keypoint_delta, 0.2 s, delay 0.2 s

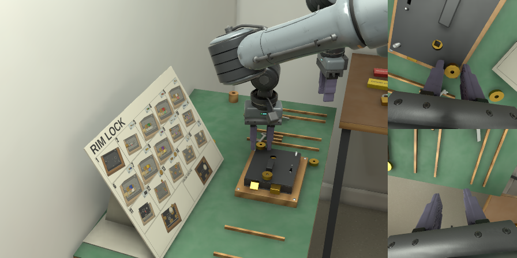R 370 695 1335, 0 100 0, -7 0 100, 40. L 168 762 1175, 0 100 0, -100 -1 5, 32. Base. Camera 826, -1 52 86, 100 2 0

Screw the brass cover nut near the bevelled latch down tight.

R500500500 L500500500533500491468500509 B500500500
